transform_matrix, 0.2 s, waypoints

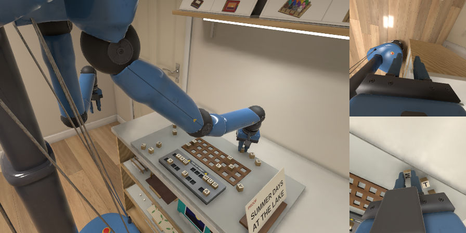R 680 -272 882, 16 13 -98, 62 -79 0, 19. L 249 459 919, 0 0 -100, 100 0 0, 34. Base. Camera -104 -613 1502, 59 63 -51, 75 -66 4
right matrix: 0.769 0.618 0.165 0.680 0.604 -0.786 0.132 -0.272 0.211 -0.002 -0.978 0.882; gripper: 0.019
left matrix: -0.003 1.000 0.002 0.249 1.000 0.003 -0.004 0.459 -0.004 0.002 -1.000 0.919; gripper: 0.034
base: 0.000 0.000 0.000

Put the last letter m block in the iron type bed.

right matrix: 0.769 0.618 0.165 0.680 0.604 -0.786 0.131 -0.272 0.211 -0.002 -0.978 0.889; gripper: 0.000
